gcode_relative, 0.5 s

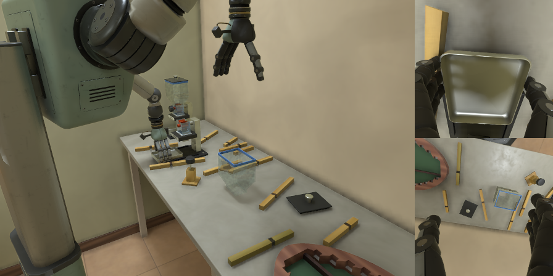R 453 -174 1302, 0 0 -100, 0 100 0, 126, tips 0 -75 145, 23 74 147, 0 74 147, -23 74 147. L 539 425 817, 0 -5 -100, 27 96 -5, 115, tips 0 68 146, 23 -65 147, 0 -65 147, -23 -65 147. Base. Camera -201 -725 1441, 63 68 -38, 72 -69 -4

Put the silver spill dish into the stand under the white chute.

T1 G91 G1 X0.2 Y-0.3 Z-0.1
T2 G91 G1 X12.4 Y-4.1 Z-2.5 A1.0 B-0.4 C0.3 S100.0
